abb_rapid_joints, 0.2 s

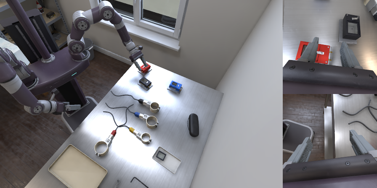R joints 5 27 10 128 68 47 -8, 354 -61 947, -3 68 -73, 87 38 32, 94. L joints 67 29 36 97 98 44 24, 368 516 898, 75 2 -66, 3 -100 1, 55. Torso joints 694. Base. Camera 1014 -99 1798, -42 39 -82, 68 74 0
T_ROB_R: MoveAbsJ [4.8,27.0,10.2,127.6,68.1,46.8,-7.5], vmax, fine, tool0;
T_ROB_R: g_MoveTo 94.0;
T_ROB_L: MoveAbsJ [66.7,28.7,36.1,97.3,98.0,43.8,24.5], vmax, fine, tool0;
T_ROB_L: g_MoveTo 55.0;
Set_torso [693.7];
Set_base [0.0,0.0,0.0];

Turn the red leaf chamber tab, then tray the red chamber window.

T_ROB_L: MoveAbsJ [67.4,29.0,36.5,97.3,98.0,44.1,23.6], vmax, fine, tool0;
